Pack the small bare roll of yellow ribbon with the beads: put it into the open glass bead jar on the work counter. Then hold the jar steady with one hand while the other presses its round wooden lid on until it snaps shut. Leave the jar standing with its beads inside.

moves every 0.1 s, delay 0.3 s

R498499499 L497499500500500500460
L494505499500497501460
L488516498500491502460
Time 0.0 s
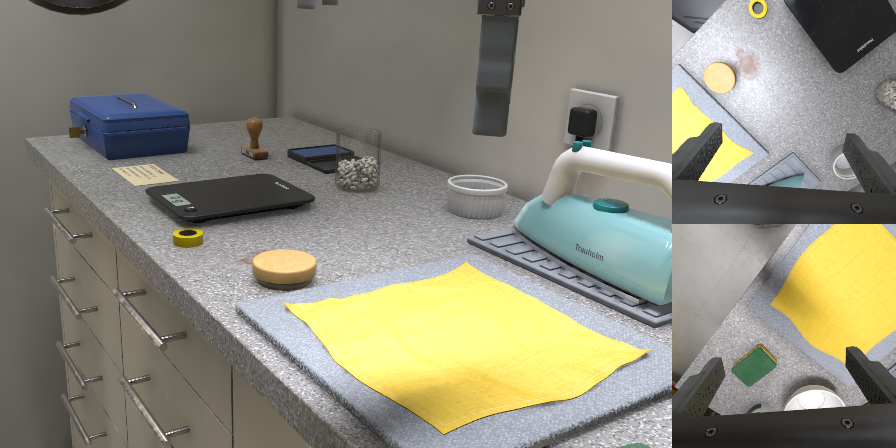C518 R530524385500600500523500597110e463495367 L496512499500600500523500597110e437452541

L480530497500485503500
L473542495500480504466
L468549493500477504500
L466552492500477503500
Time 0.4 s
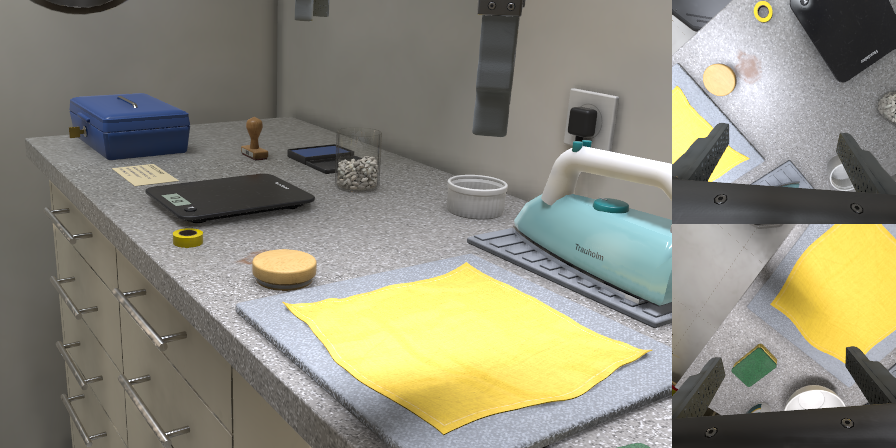C518 R530524385500600500523500597110e463494367 L494517498497600500514501599090e436455541

L465553492499478503500
L465553492498479503500
L466554493498479503500
L467554493498478503500
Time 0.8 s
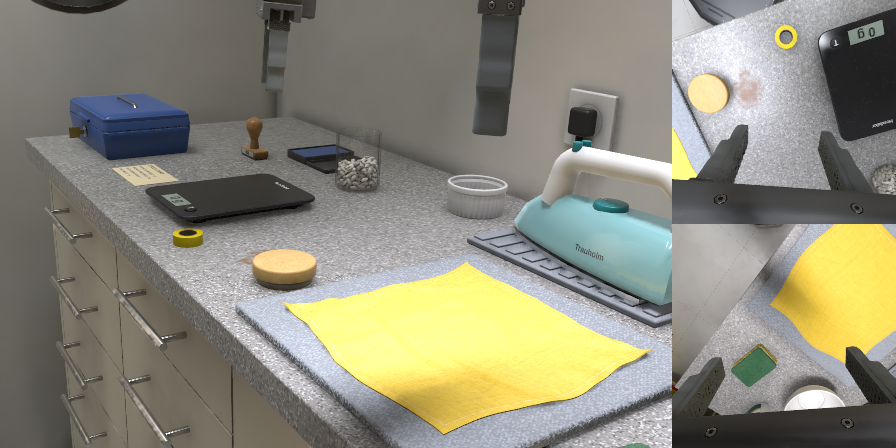C518 R530524385500600500523500597110e463494367 L480540496492600497480501598064e427475541

L469551493499477503500
L471546493499477503500
L476536493499481503500
L483524495500486502500
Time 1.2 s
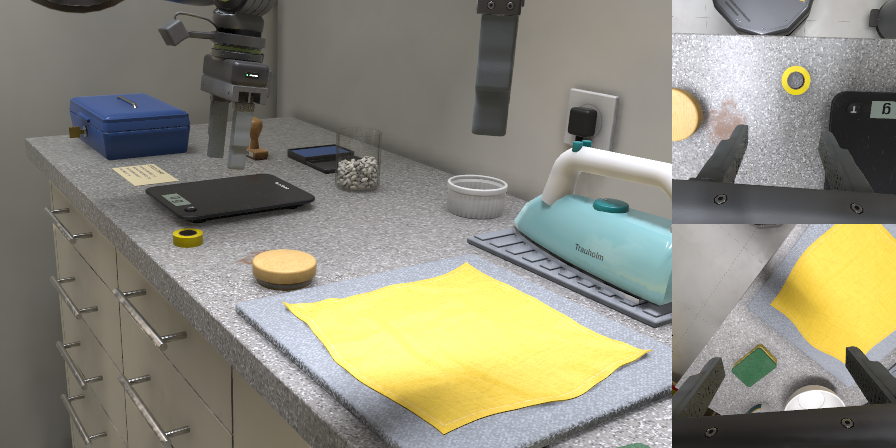C518 R529524385500600500523500597110e463494367 L466564494489599491448502586064e409497533

L490513497500492501500
hold
hold
hold
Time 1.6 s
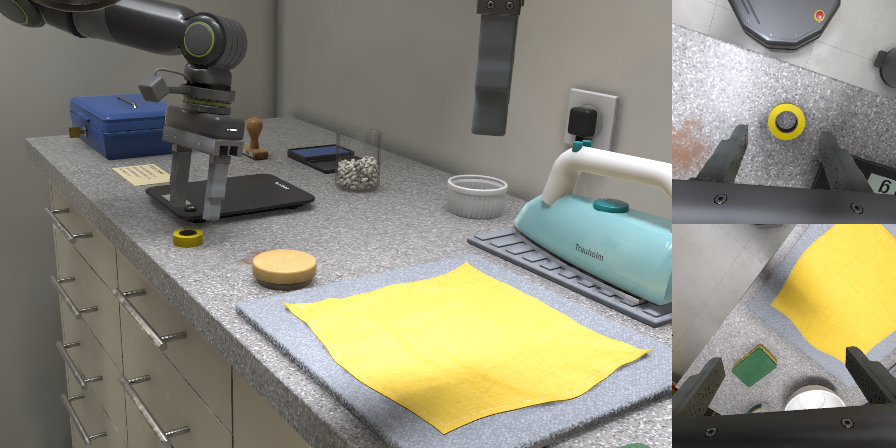C518 R529524385500600500523500597110e463494367 L457578491488598487428500569064e397508524

L499499499
hold
L498498498
hold
hold
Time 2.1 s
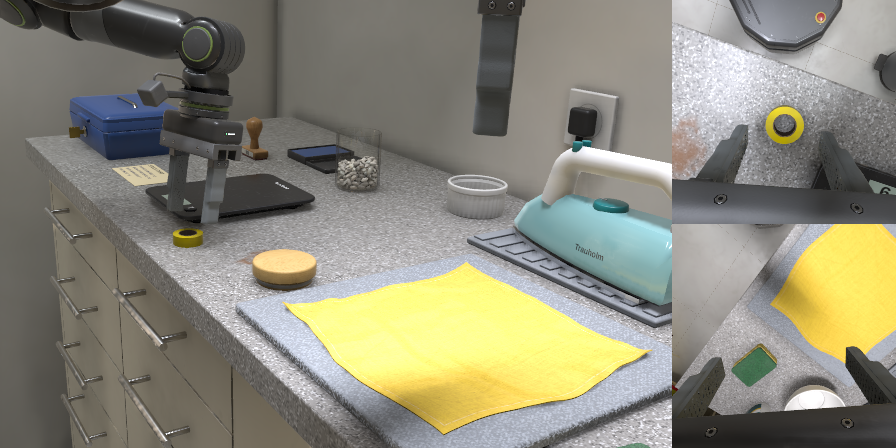C518 R530524385500600500523500597110e463494367 L457579491488598487427500569064e396509523

L499500500
L498504499501500500500
L497509498
L497512498
L498513498
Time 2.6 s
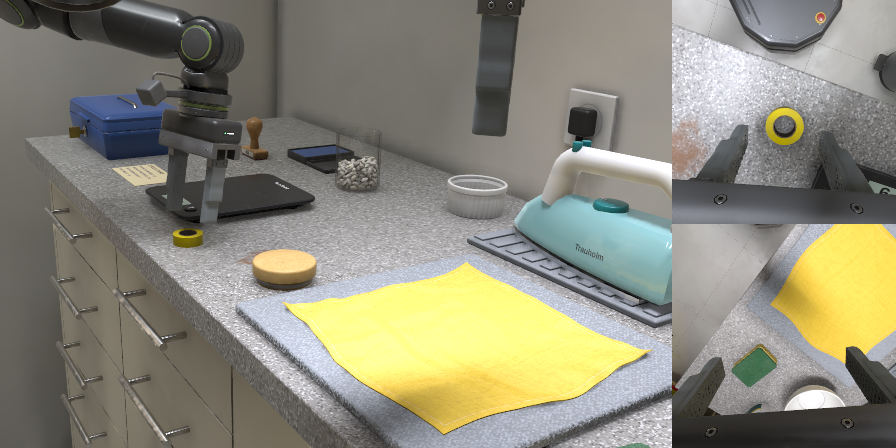C518 R529524385500600500523500597110e463494367 L456579491488598487427500569064e396509523

L498511498
L498507499500499500500
hold
hold
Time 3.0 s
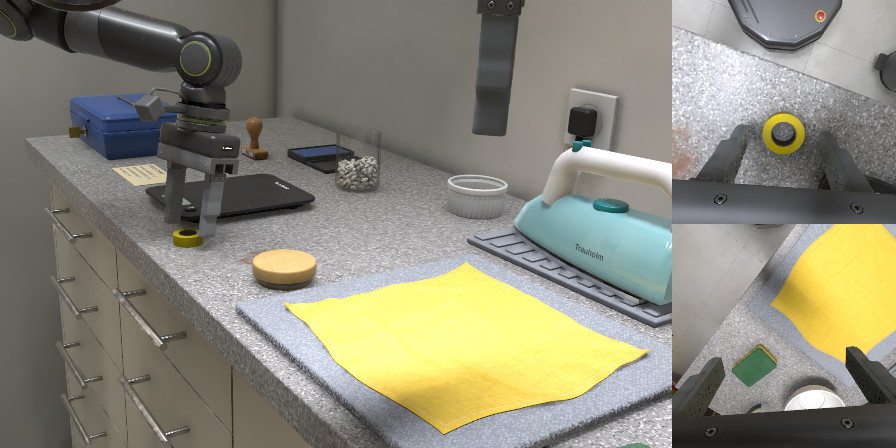C518 R529524385500600500523500597110e463494367 L456584491488598488427500569064e394513519

L498499499500500500460
L498499499500500500460
L499499499500500500460
hold
L499499499501500499460
L498500499501500499460
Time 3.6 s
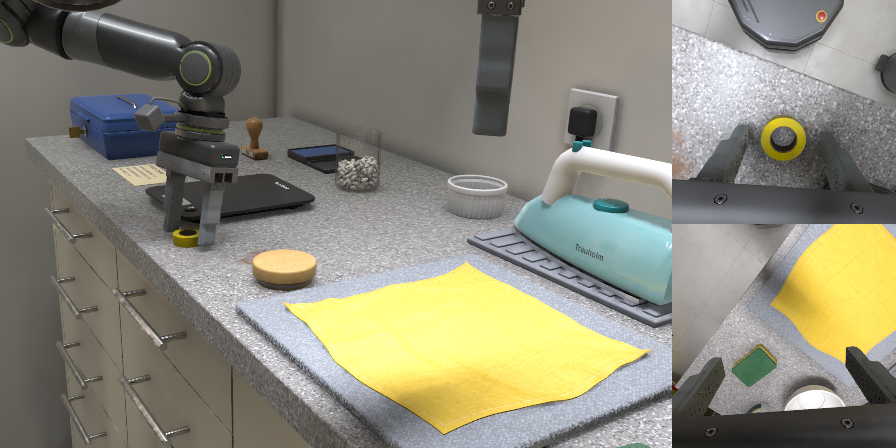C518 R530524385500600500523500597110e463494367 L455586491488598487427500568064e394514518

L498500499500500500490
L499500500500500500490
L499500500500500500490
hold
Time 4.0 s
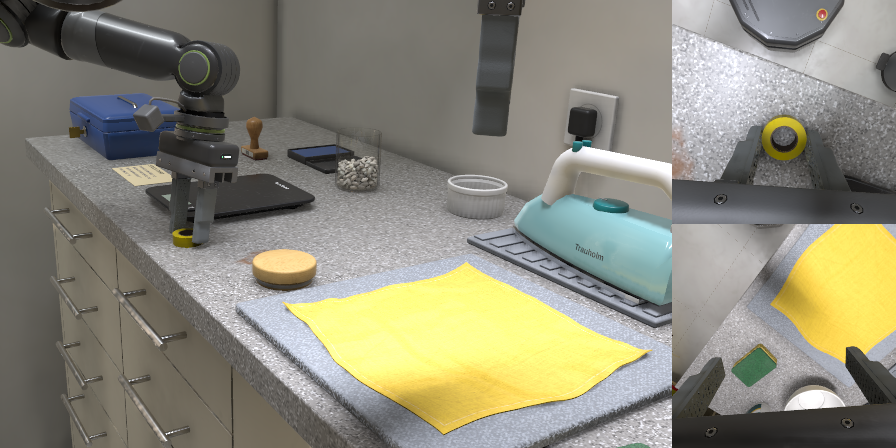C518 R530524385500600500523500597110e463494367 L455586491489599488427500568039e393515517

hold
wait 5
L501493502
L503484505501498499500
L509475512501496499500
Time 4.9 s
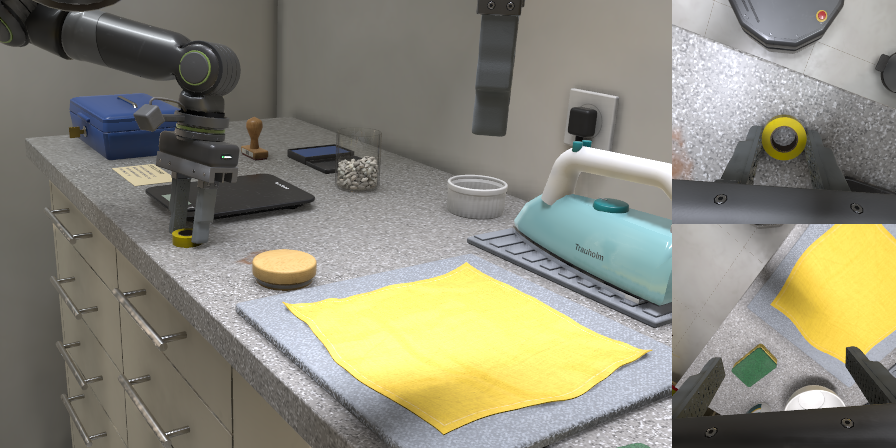C518 R529524385500600500523500597110e463494367 L455586491488599488427500568039e393514518

L515469521501494499500
L521468529501492498500
L525470535502490498500
L529473539503489499500
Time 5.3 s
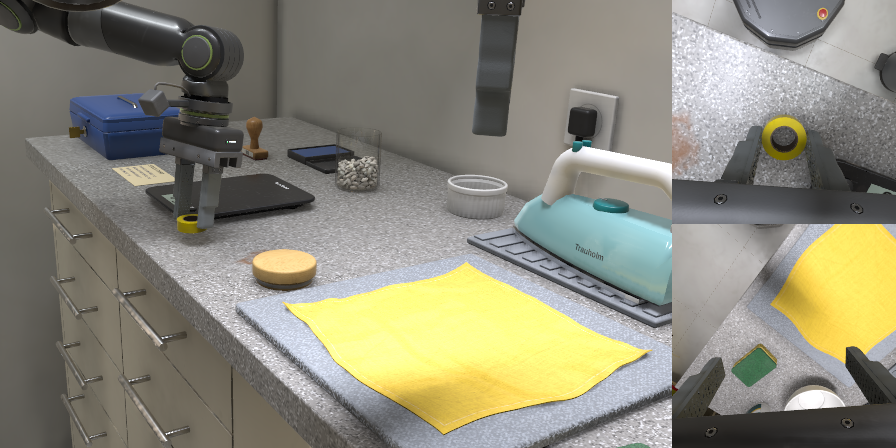C518 R529524385500600500523500597110e463494367 L458580494489599488425499566039e396509524

L531477541503490499500
L532480542503490498500
L532483543503490498500
L532485545503489498500
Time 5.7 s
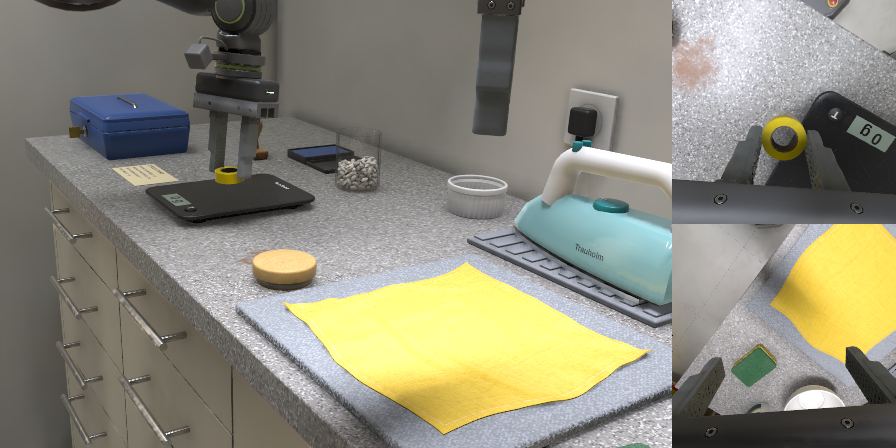C518 R530524385500600500523500597110e463494367 L469567508493599490416499554039e408488538

L532487546503489498500
L533488546504490498500
L533490546504490498500
L532492546504490498500
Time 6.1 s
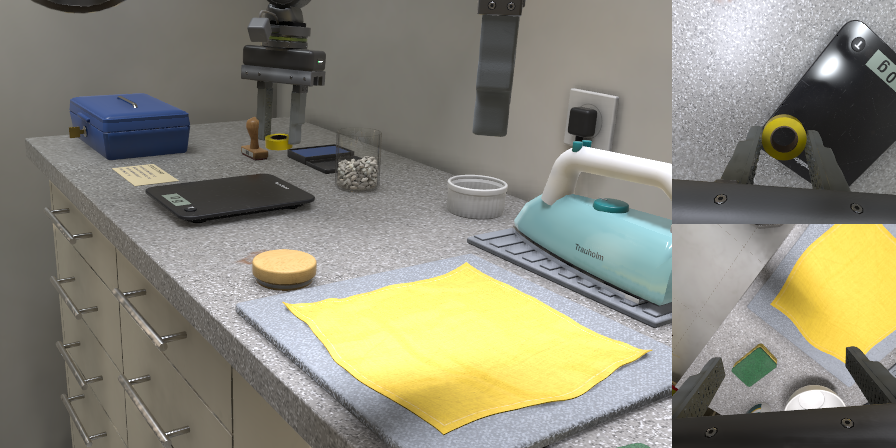C518 R530524385500600500523500597110e463494367 L485560528496600493408499540039e418479541

L531494545504490499500
L528497540503491499500
L523499532503493500500
L515500522502495500500
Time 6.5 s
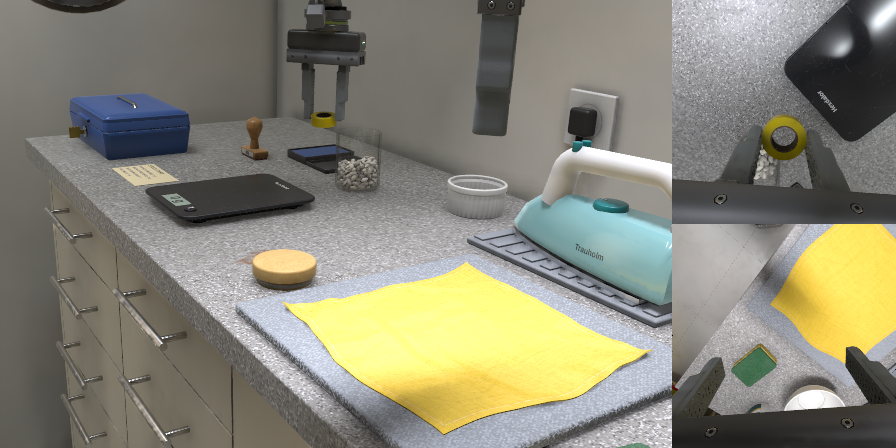C518 R530524385500600500523500597110e463494367 L501556548500600497403501525039e430482538

L508501512501497500500
hold
hold
L497499499501500500500
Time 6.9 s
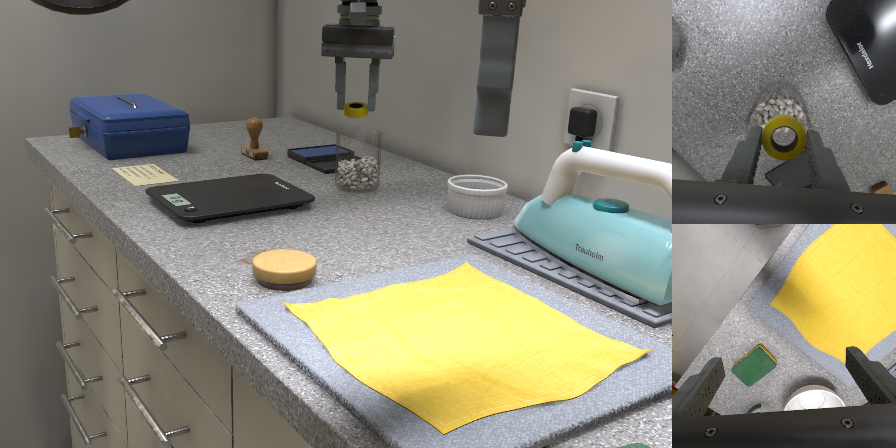C518 R530524385500600500523500597110e463495367 L512555563500600499401501514039e446487531

hold
hold
L499506497
L499514496
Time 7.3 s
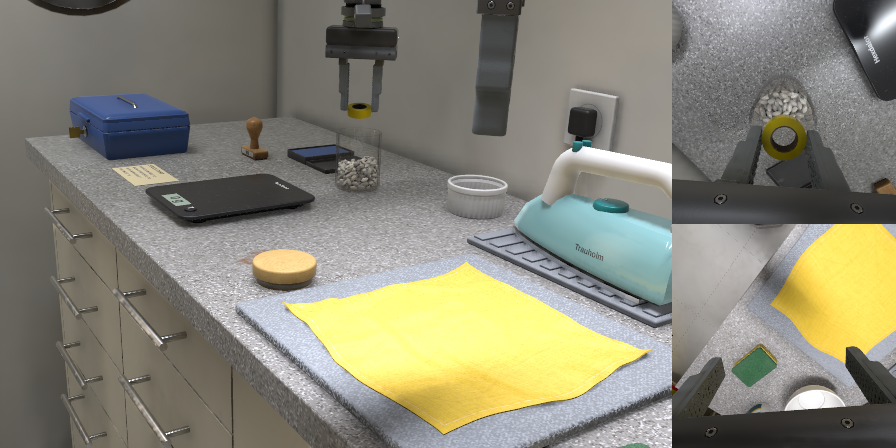C518 R529524385500600500523500597110e462495367 L513555565500600500401500513039e448488530

L499519497500499500500
L498521498
L498520498500500500500
L498516499
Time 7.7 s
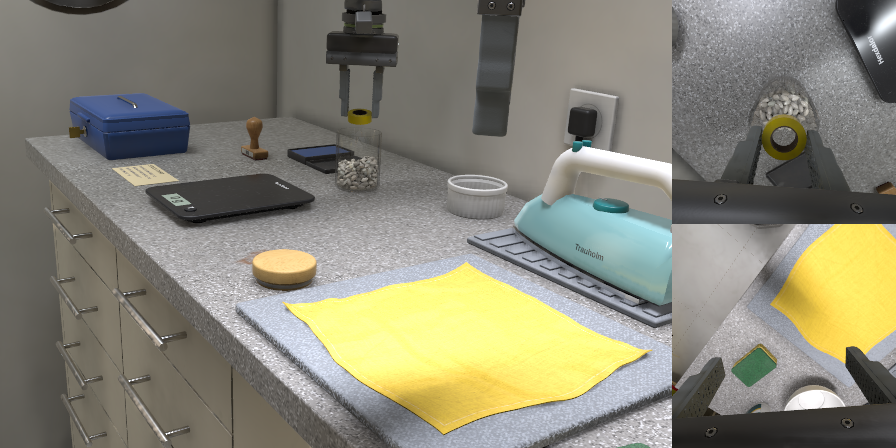C518 R530524385500600500523500597110e463495367 L513559564500600500401500513039e449489528

L497511498
L497507498500500500510
L497503498500500500505
hold
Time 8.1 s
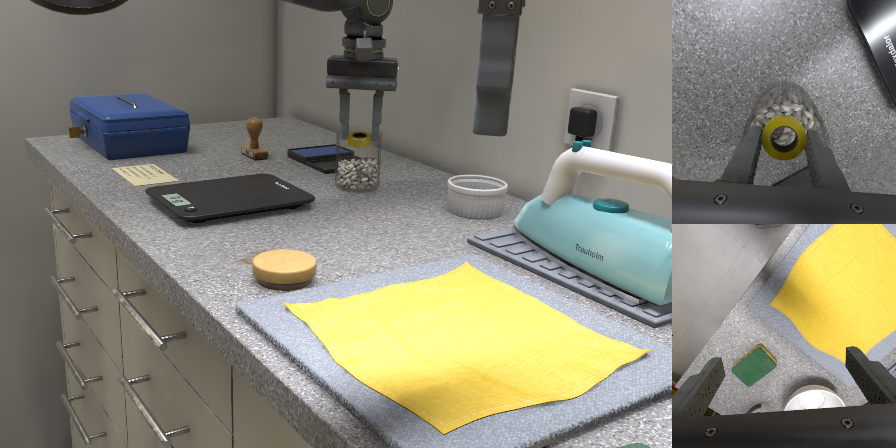C518 R530524385500600500523500597110e463495367 L513568564500600500401500512039e455493524

hold
hold
hold
hold
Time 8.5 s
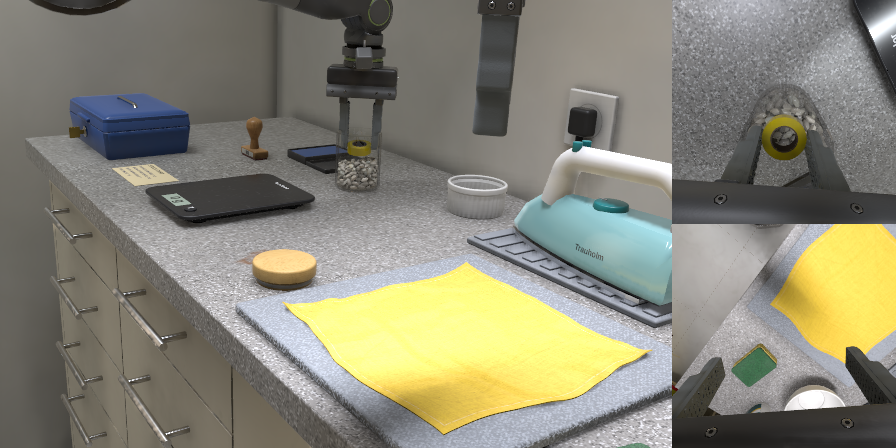C518 R530524385500600500523500597110e463495367 L514571564500600500401500512039e457494522

hold
hold
hold
L496496497
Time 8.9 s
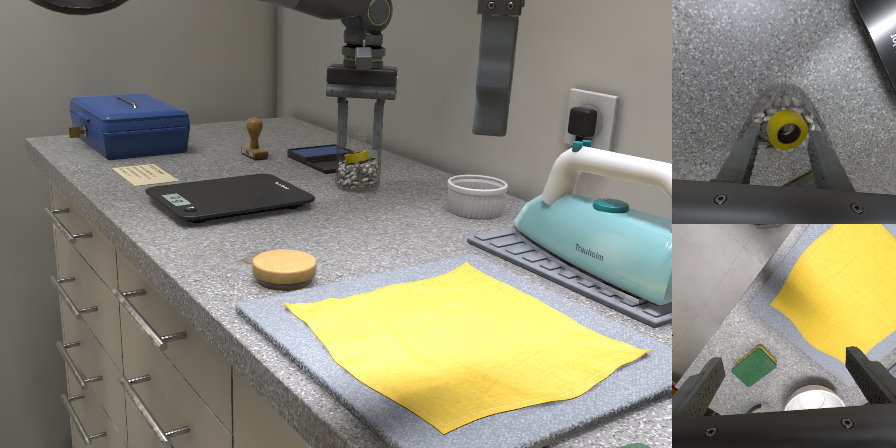C518 R530524385500600500523500597110e463495367 L513571564500600500401500512044e457494522

hold
hold
hold
hold
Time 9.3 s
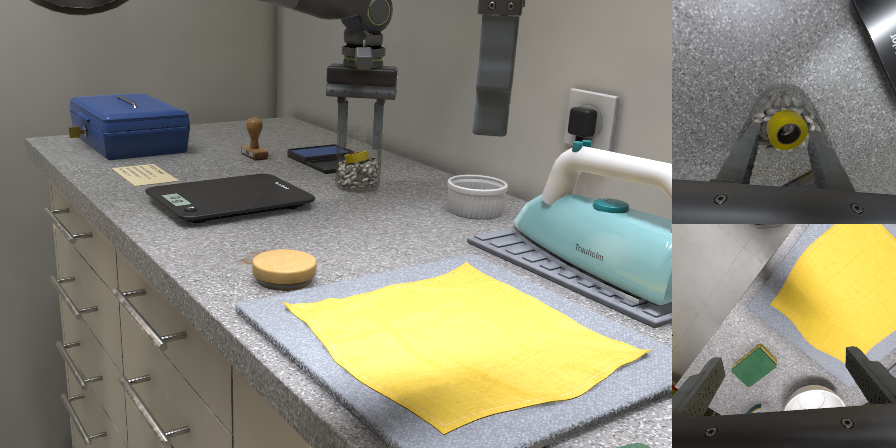C518 R530524385500600500523500597110e463495367 L513571564500600500401500512044e456494523

L497489499
L497480499501501500500
L497472499
L497470497500500499540
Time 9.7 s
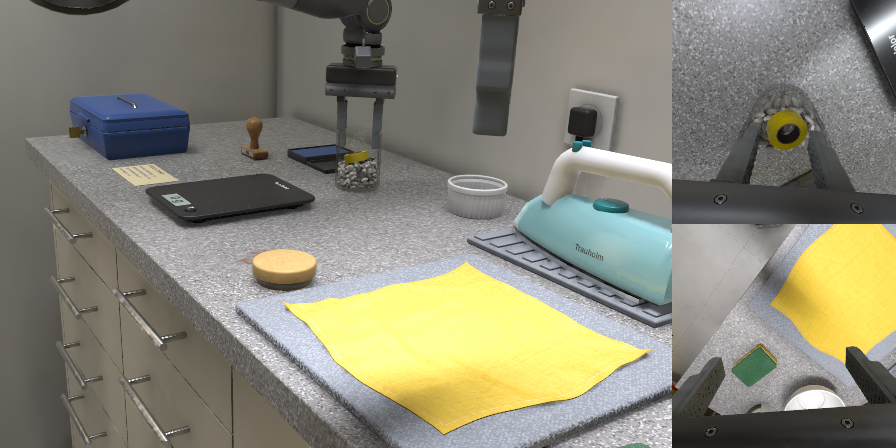C518 R530524385500600500523500597110e463495367 L513570564500600500401500512044e455494523

L496480491500499499540
L496492483500499500540
L494497469500498500540
L491498456500497500540
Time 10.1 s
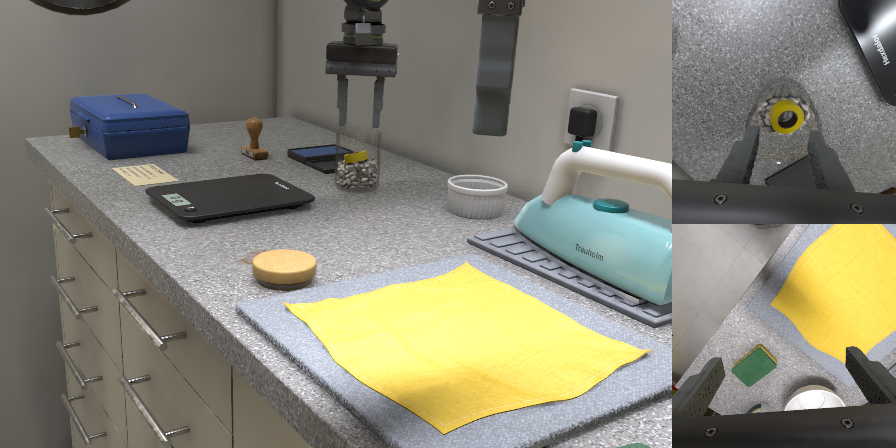C518 R530524385500600500523500597110e463495367 L513560564500600501401500513044e449490528

L487500447500497500540
L485502442500497500527
L484504439500497500500
L485505439499497500500
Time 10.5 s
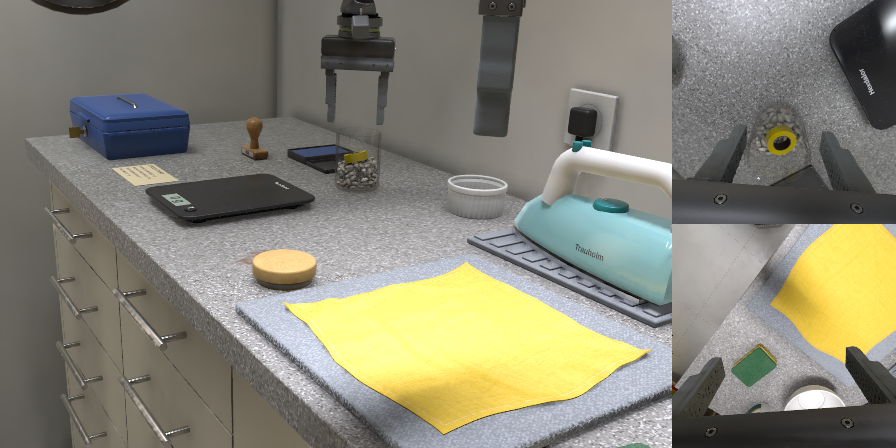C518 R530524385500600500523500597110e463495367 L511558552500600501400500510073e440490532

L486506440499497500500
L487507440500497500500
L487508440500496500500
L487508441500496500500
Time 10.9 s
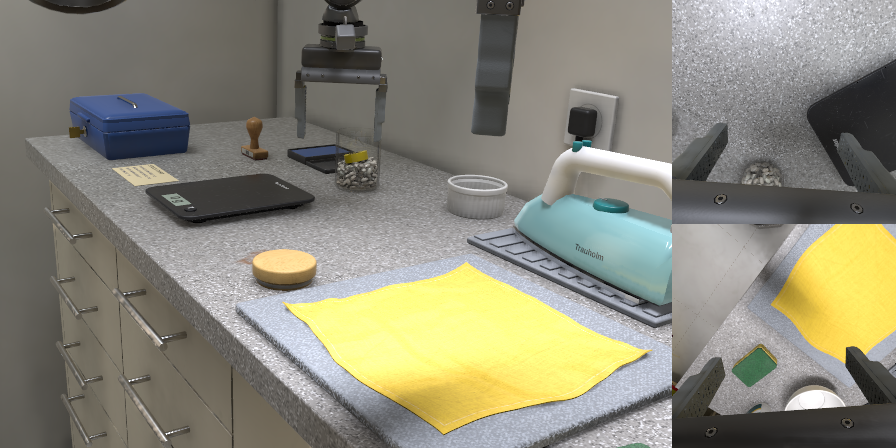C518 R529524385500600500523500597110e463495367 L504560526500600502400500506100e431495532

L486509442500497500500
L487511442500497500500
L487513443500497500500
L488514445500497500500
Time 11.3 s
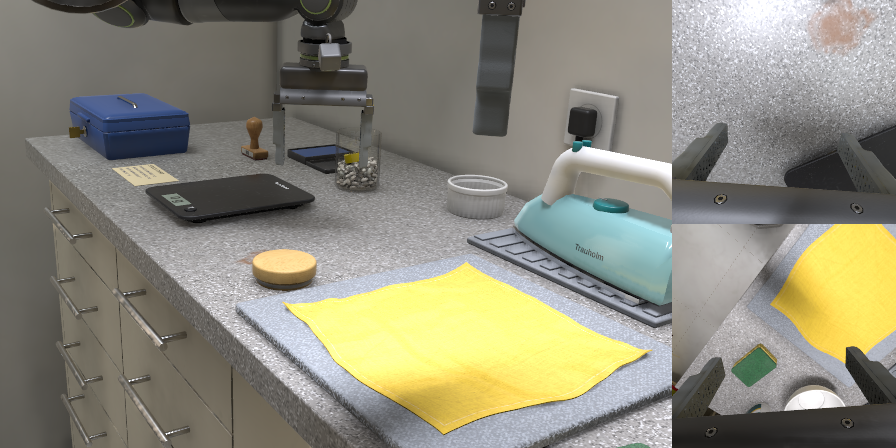C518 R530524385500600500523500597110e463494367 L498564501500600502400500500100e428510522

L489515449500497500500
L490516456500497500500
L492513469500498500500
L494509481500499500500
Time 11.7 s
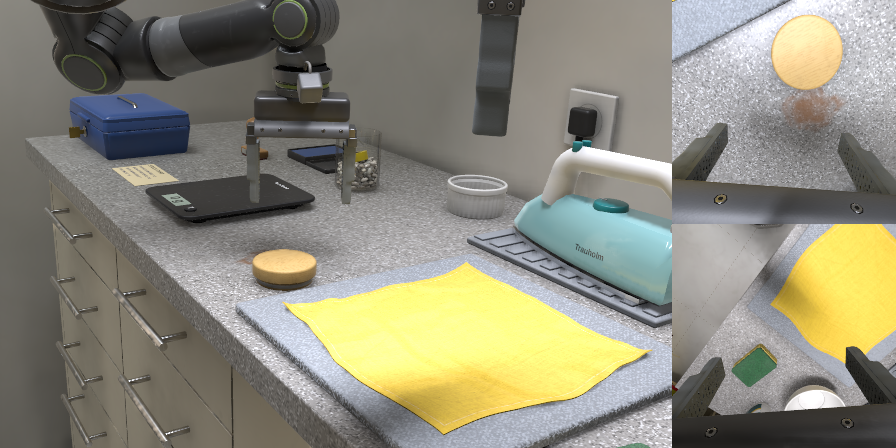C518 R530524385500600500523500597110e463494367 L492570476500600502400500495100e424529500

L496505492
L498501498
hold
hold
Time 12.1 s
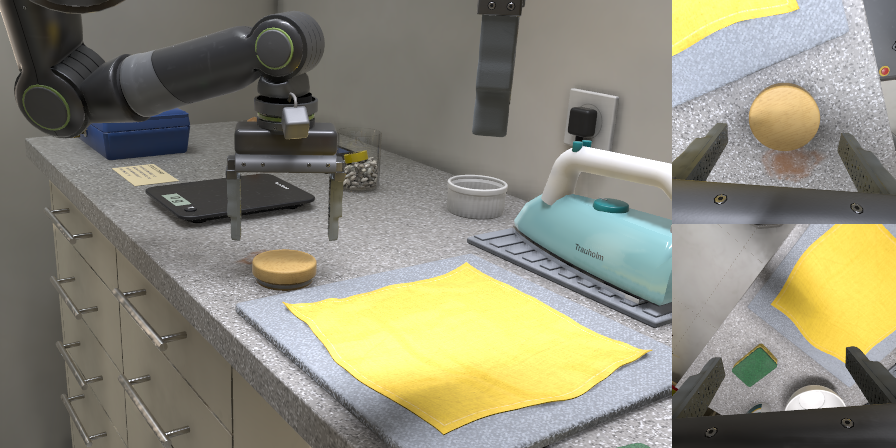C518 R529524385500600500523500597110e463494367 L489576462500600502400500492100e420538482

hold
hold
L500500499
L500501500
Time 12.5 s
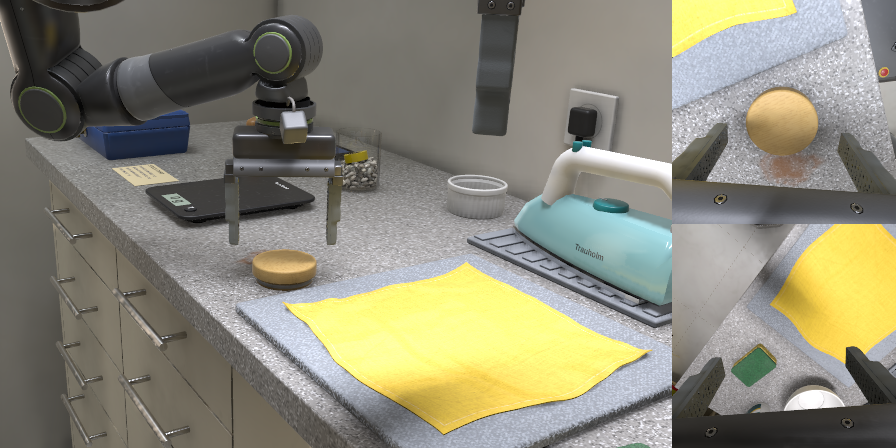C518 R530524385500600500523500597110e463494367 L488576462500600502400500492100e420538481

L500500500
hold
hold
hold
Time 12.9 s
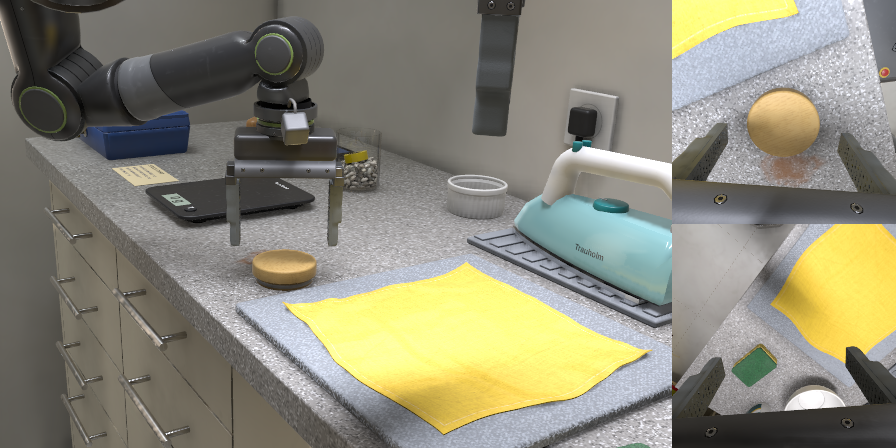C518 R530524385500600500523500597110e463494367 L489577462500600502400500492100e420538481

L499505499
L499511498
L498514498
L499515499
L499512500
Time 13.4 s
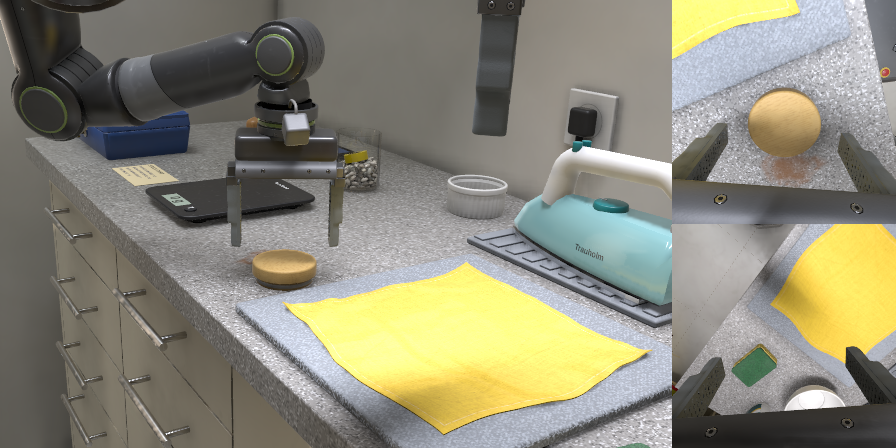C518 R530524385500600500523500597110e463494367 L489577462500600502400500492100e420538481

L498508500
hold
hold
L499499499500499500460
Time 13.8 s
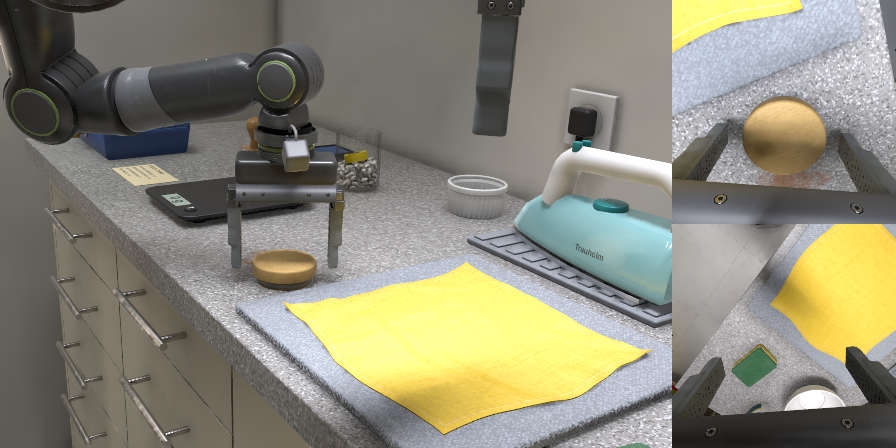C518 R530524385500600500523500597110e463494367 L489584461500600502400500492100e419539479

L499499499500499500460
L499499499500500500460
hold
L499499500500500500460
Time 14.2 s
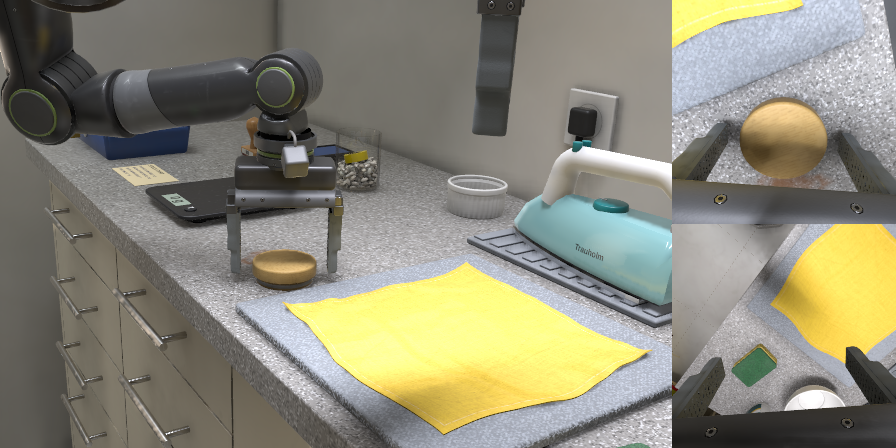C518 R530524385500600500523500597110e463494367 L489585461500600502400500491100e418539479

L499499500500500500460
L499499499500500499490
L498499499500500499490
L498499499500500500490
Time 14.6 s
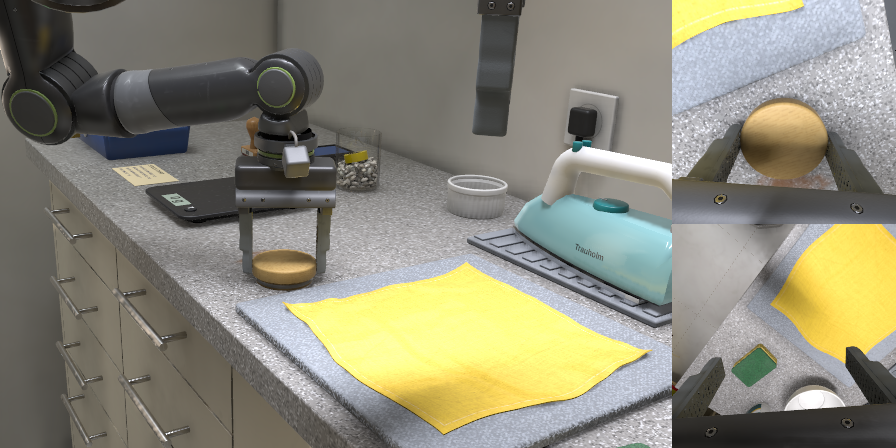C518 R530524385500600500523500597110e463494367 L489585461499600502400500491073e418539479

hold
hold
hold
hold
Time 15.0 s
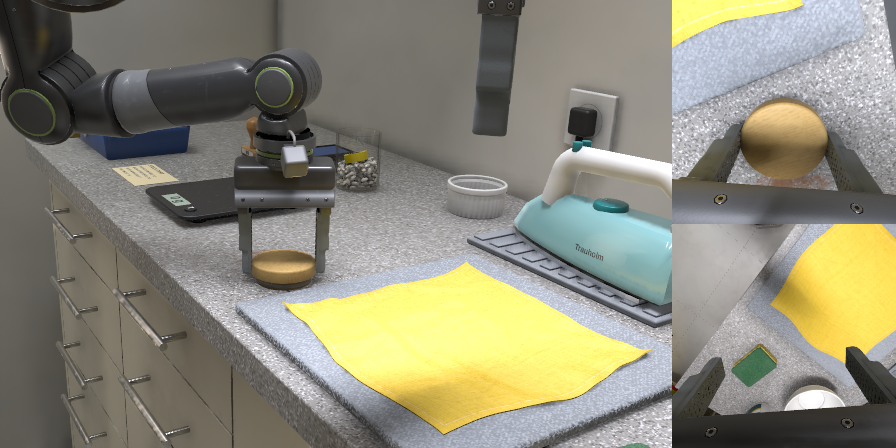C518 R529524385500600500523500597110e463494367 L489585461500600502400500491073e418539479

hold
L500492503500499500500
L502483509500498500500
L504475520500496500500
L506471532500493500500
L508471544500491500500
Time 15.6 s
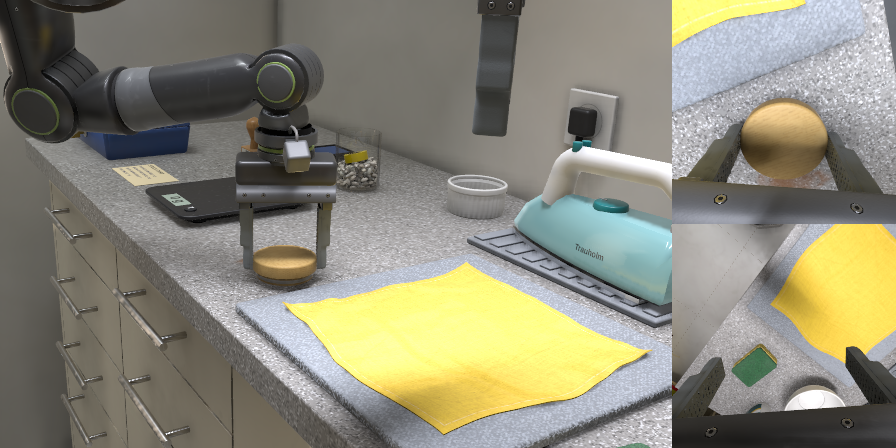C518 R530524385500600500523500597110e463494367 L489583463500600502400500490073e419538480

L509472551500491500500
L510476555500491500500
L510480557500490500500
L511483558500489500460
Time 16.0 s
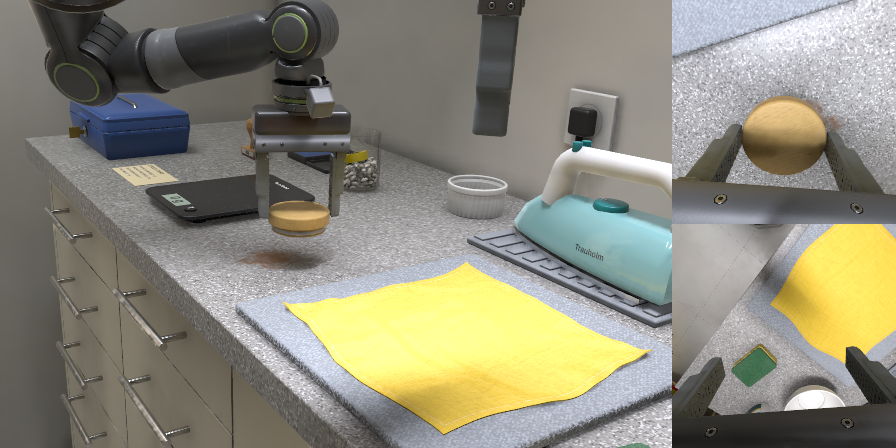C518 R530524385500600500523500597110e463494367 L493571478499600502402500480075e424530499

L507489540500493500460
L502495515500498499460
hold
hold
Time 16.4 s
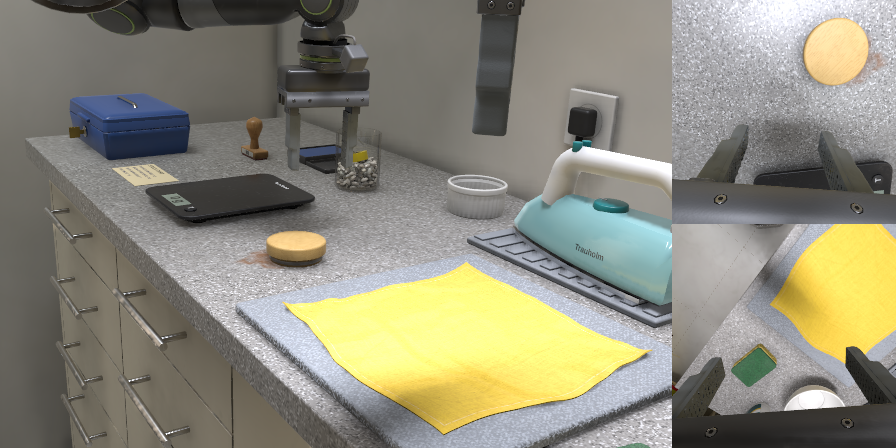C518 R530524385500600500523500597110e463494367 L499563503499600502406499465063e429510522

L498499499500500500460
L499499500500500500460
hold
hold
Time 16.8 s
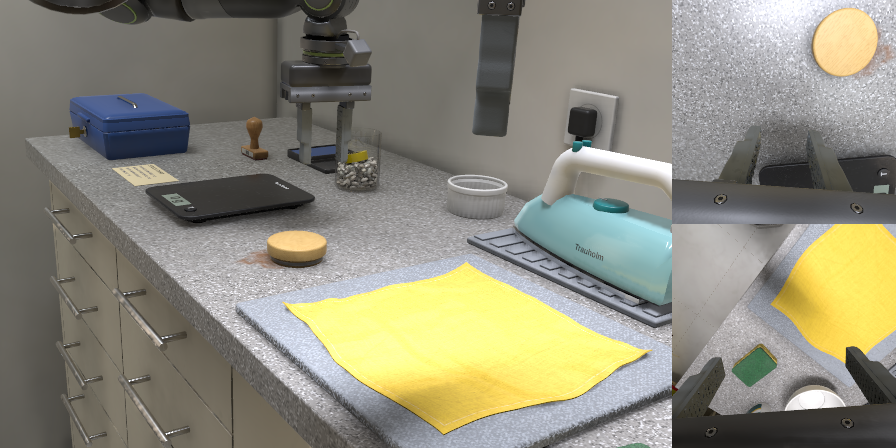C518 R530524385500600500523500597110e463495367 L499562505499600501406500465034e429507525

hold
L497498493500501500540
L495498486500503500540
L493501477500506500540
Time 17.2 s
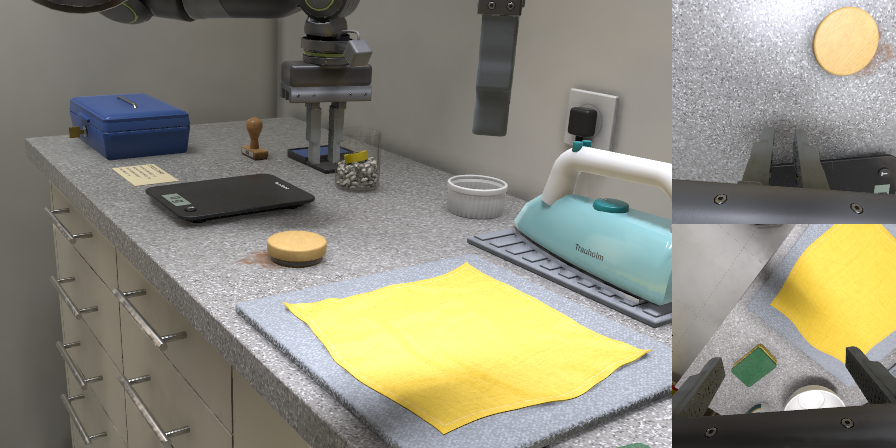C518 R530524385500600500523500597110e463494367 L499563505499600501406500465009e429507525

L492505468500508500540
L490512463500510500540
L490517462501511500540
L490521466501510500540
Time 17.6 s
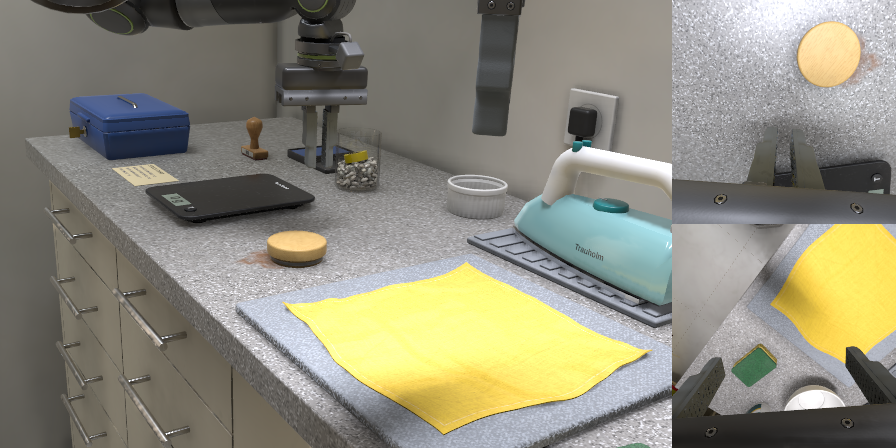C518 R530524385500600500523500597110e463494367 L497563498499600501404500471019e428510522

L492522472500509500540
L493519482500507500540
L495513491500504500540
L497506496500502500529
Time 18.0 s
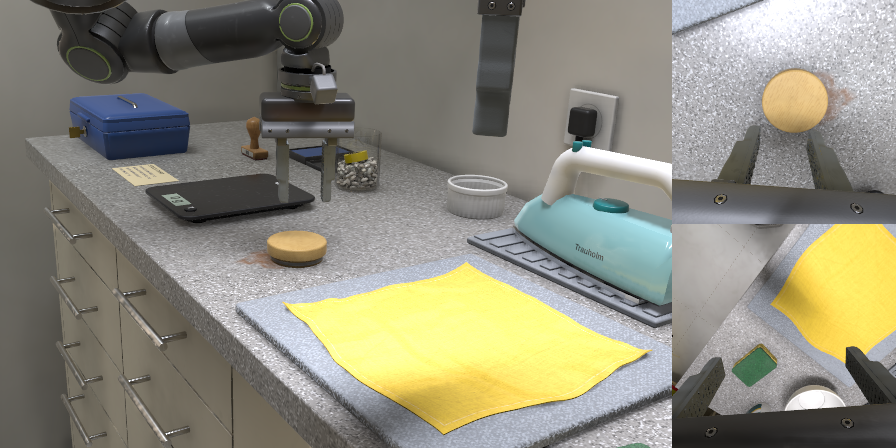C518 R530524385500600500523500597110e463494367 L493571482500600502401500486049e425524508

hold
hold
hold
L500504499
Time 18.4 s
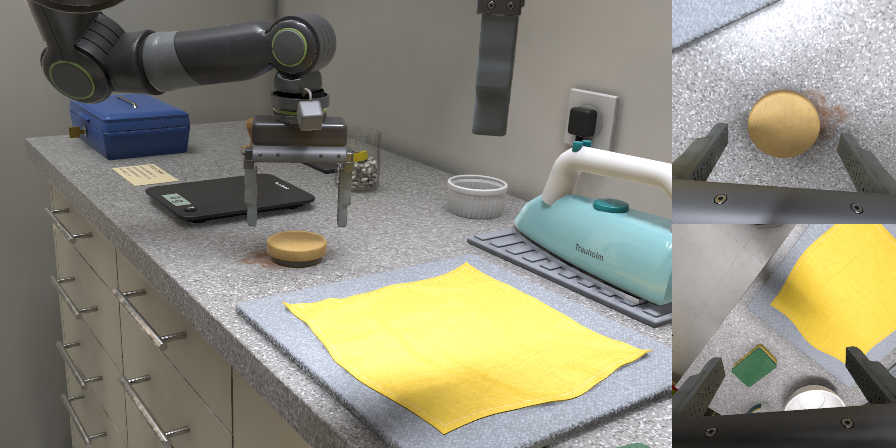C518 R530524385500600500523500597110e463494367 L492576479499600502400500492100e422530500

L500511500500499499500
L499515500
L498515500
L498512500
L498507500
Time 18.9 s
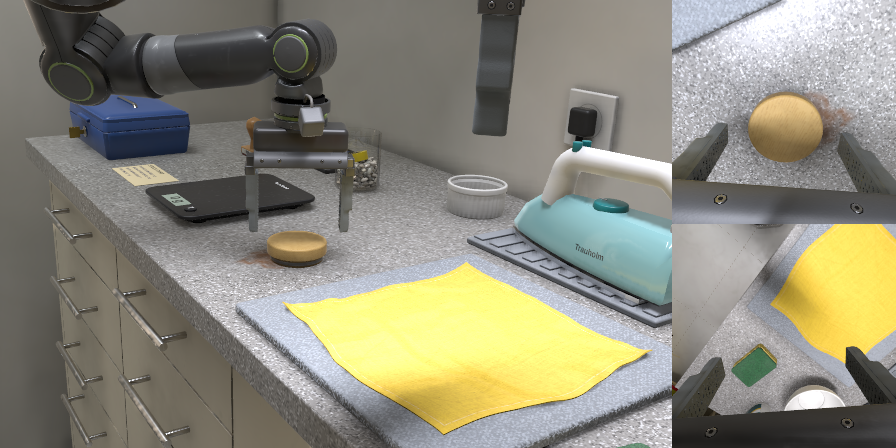C518 R530524385500600500523500597110e463494367 L492579479500600502400500491100e422530499

L499503500
hold
hold
L499499499500500500460
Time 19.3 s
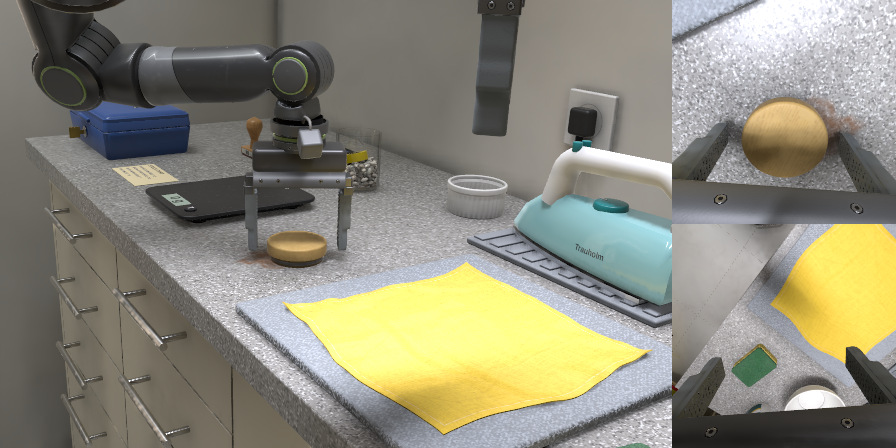C518 R530524385500600500523500597110e463494367 L492585479500600502400500491100e421531497

L498499499500500500460
L498499499500500500460
hold
L499499500500500500460
L499499500500500500460
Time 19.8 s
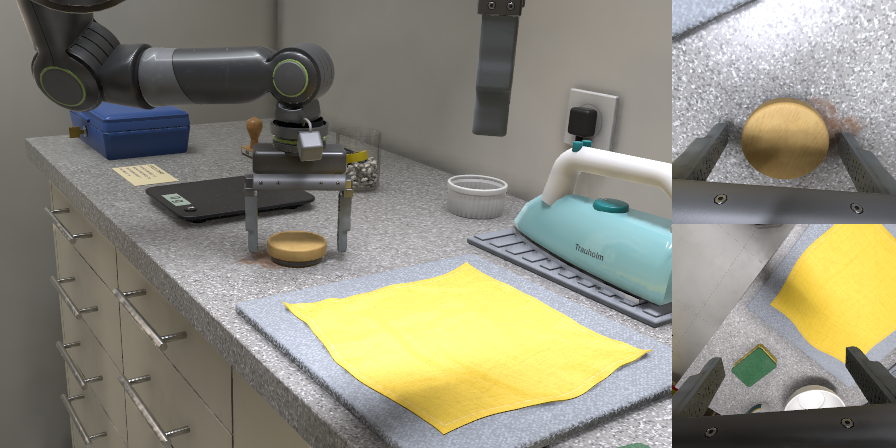C518 R530524385500600500523500597110e463494367 L492585479500600502400500491096e421532497

L499498499500500499490
L499498499500500499490
L499499499500500500490
hold
